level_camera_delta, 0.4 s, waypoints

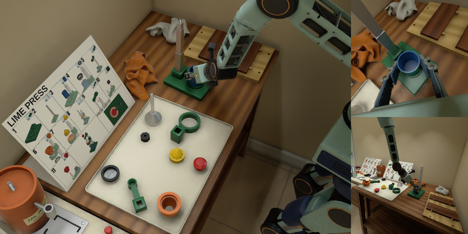R 88 1028 1020, -23 73 64, 94 0 34, 56. Base. Camera 1100, 1 78 62, 100 -1 0

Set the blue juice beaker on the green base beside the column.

R500501500500500500523
